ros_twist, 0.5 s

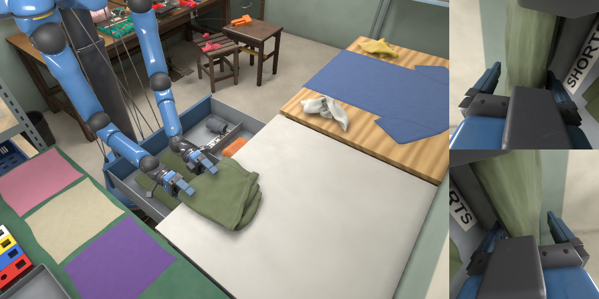R 714 -237 143, 99 -4 -17, 17 -1 99, 94. L 720 -108 141, 97 -15 -17, -17 3 -99, 94. Base. Camera 1209 -636 1047, -44 54 -72, 80 60 -3

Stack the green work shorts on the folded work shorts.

right_twist: {linear: {x: -0.001, y: 0.002, z: 0.018}, angular: {x: 0.00, y: 0.00, z: 0.00}}
right_gripper: {position: 0.094}
left_twist: {linear: {x: -0.002, y: 0.000, z: 0.017}, angular: {x: 0.00, y: 0.00, z: 0.00}}
left_gripper: {position: 0.094}
cmd_vel: {linear: {x: 0.000, y: 0.000}, angular: {z: 0.000}}
